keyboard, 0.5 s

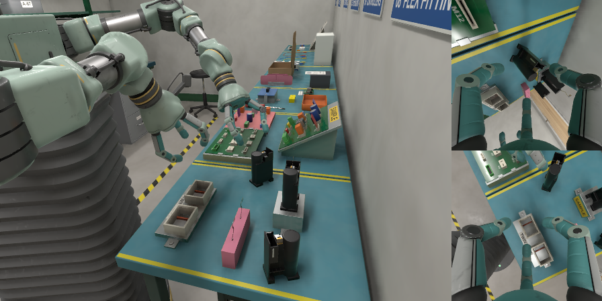R -103 274 573, 35 86 37, 33 26 -91, 60, tips 0 -38 146, 33 19 147, -33 19 147. L 45 315 695, 34 78 -52, 94 -32 13, 85, tips 0 50 147, 44 -25 147, -44 -26 147. Camera 438, -3 46 89, 100 5 0

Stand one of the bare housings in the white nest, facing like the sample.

R> d3 f1 w1 e1 L> a79 r7 s12 k6 e10 l3 x43 thumb 0 -22 0 index -18 10 0 middle 18 10 0
